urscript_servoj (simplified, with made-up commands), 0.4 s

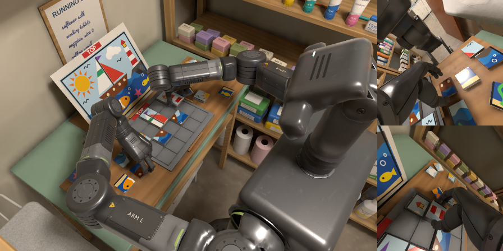R joints 70 24 -78 77 43 -114 128, 538 -221 69, 0 0 -100, 11 -99 0, 48, tips 15 15 124, 24 77 126, 6 77 125, -10 42 56, -22 41 51. L joints 77 15 -88 63 108 -106 -128, 437 87 64, 0 -1 -100, 100 3 0, 59, tips 15 -10 124, 24 -84 126, 6 -84 125, -10 -40 66, -22 -39 60. Torso joints 346. Base. Camera 17 349 911, 37 -47 -80, -78 -63 1
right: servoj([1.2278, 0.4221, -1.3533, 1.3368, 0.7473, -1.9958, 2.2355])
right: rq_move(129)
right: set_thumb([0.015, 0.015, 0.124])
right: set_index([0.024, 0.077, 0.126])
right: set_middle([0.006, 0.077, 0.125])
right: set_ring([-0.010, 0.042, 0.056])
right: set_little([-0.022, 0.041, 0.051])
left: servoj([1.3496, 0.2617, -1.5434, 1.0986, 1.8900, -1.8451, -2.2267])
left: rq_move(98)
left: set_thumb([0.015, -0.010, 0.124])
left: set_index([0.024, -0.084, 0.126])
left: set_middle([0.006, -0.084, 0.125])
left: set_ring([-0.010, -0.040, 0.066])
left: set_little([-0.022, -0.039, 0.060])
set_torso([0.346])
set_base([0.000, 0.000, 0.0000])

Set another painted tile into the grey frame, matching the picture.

right: servoj([1.2286, 0.4186, -1.4213, 1.3104, 0.7768, -1.9345, 2.2691])
right: rq_move(169)
right: set_thumb([0.015, 0.020, 0.124])
right: set_index([0.024, 0.075, 0.125])
right: set_middle([0.006, 0.075, 0.125])
right: set_ring([-0.010, 0.043, 0.056])
right: set_little([-0.021, 0.041, 0.051])
left: servoj([1.3116, 0.2450, -1.5628, 1.0559, 1.8610, -1.8126, -2.2664])
left: rq_move(116)
left: set_thumb([0.015, -0.014, 0.124])
left: set_index([0.024, -0.080, 0.126])
left: set_middle([0.006, -0.079, 0.125])
left: set_little([-0.021, -0.039, 0.060])
set_base([0.000, 0.000, -0.0002])
